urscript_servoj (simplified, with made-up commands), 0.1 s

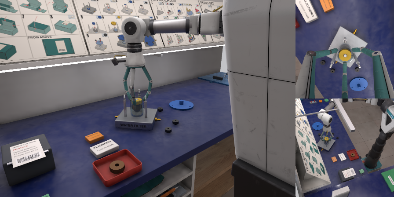R joints 82 37 -84 74 -97 88 -95, 615 -170 108, 0 0 -100, 67 -74 0, 53, tips 0 -32 199, 29 16 199, -29 17 199. Torso joints 453. Base. Camera -56 272 408, 75 -56 -35, -60 -80 -2
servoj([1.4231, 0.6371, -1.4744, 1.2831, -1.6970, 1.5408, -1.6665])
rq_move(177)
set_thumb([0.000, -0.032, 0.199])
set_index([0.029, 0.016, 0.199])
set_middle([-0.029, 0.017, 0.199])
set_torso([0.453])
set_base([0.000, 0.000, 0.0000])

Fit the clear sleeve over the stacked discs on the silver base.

servoj([1.4218, 0.6376, -1.4730, 1.2806, -1.6964, 1.5409, -1.6419])
rq_move(179)
set_thumb([0.000, -0.033, 0.199])
set_index([0.030, 0.016, 0.199])
set_base([0.000, 0.000, 0.0001])
